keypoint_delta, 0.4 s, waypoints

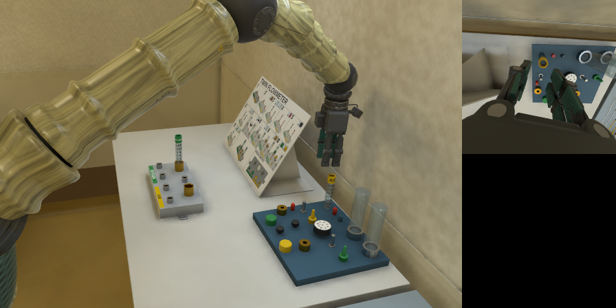R 291 554 1095, 0 100 0, 5 0 -100, 40. Base. Camera 743, 1 45 89, 100 -3 0

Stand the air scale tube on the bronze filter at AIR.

R517512494501501499501501499 B500500500
